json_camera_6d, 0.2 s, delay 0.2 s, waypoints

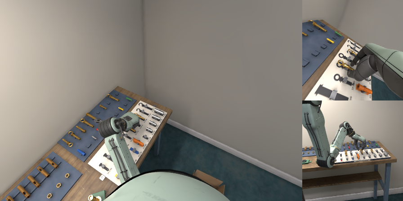R -127 155 830, -4 60 80, 54 -66 52, 7, tips 20 37 149, 21 75 151, 8 53 89, -13 48 80. Base. Camera 790, 0 -65 -76
{"arm": {"position": [-0.127, 0.155, 0.830], "rotation": [-0.843, -0.452, 0.292, 0.537, -0.663, 0.522], "gripper": 0.007, "thumb": [0.020, 0.037, 0.149], "index": [0.021, 0.075, 0.151], "middle": [0.008, 0.053, 0.089], "ring": [-0.013, 0.048, 0.080]}, "base": [0.000, 0.000, 0.000]}

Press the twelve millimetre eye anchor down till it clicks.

{"arm": {"position": [-0.137, 0.159, 0.830], "rotation": [-0.862, -0.385, 0.328, 0.506, -0.669, 0.545], "gripper": 0.008, "thumb": [0.019, 0.037, 0.149], "index": [0.022, 0.074, 0.151], "middle": [0.008, 0.052, 0.090], "ring": [-0.013, 0.048, 0.080]}, "base": [0.000, 0.000, 0.000]}
